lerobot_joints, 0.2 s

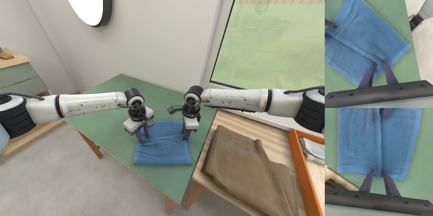R joints 88 25 -105 83 -92 72 -31, 521 -117 20, 5 0 -100, 100 0 5, 36. L joints 84 25 -99 87 -96 76 -67, 500 93 21, 4 -4 -100, -76 64 -5, 33. Torso joints 292. Base. Head 0 41. Camera 154 0 529, 75 0 -66, 0 -100 0
{"right_j1.pos": 88.1, "right_j2.pos": 24.6, "right_j3.pos": -105.1, "right_j4.pos": 82.8, "right_j5.pos": -92.4, "right_j6.pos": 72.4, "right_j7.pos": -30.7, "right_grip.pos": 28, "left_j1.pos": 83.5, "left_j2.pos": 24.9, "left_j3.pos": -98.5, "left_j4.pos": 86.6, "left_j5.pos": -96.5, "left_j6.pos": 75.6, "left_j7.pos": -67.1, "left_grip.pos": 26, "t1.pos": 291.6, "forward.pos": 0.0, "left.pos": 0.0, "turn_left.pos": 0.0, "pan.pos": 0.1, "tilt.pos": 41.2}

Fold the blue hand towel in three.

{"right_j1.pos": 88.0, "right_j2.pos": 24.7, "right_j3.pos": -105.2, "right_j4.pos": 83.1, "right_j5.pos": -92.5, "right_j6.pos": 72.3, "right_j7.pos": -30.5, "right_grip.pos": 24, "left_j1.pos": 83.5, "left_j2.pos": 25.2, "left_j3.pos": -98.6, "left_j4.pos": 87.0, "left_j5.pos": -96.6, "left_j6.pos": 75.5, "left_j7.pos": -67.0, "left_grip.pos": 23, "t1.pos": 291.4, "forward.pos": 0.0, "left.pos": 0.0, "turn_left.pos": 0.0, "pan.pos": 0.0, "tilt.pos": 41.2}
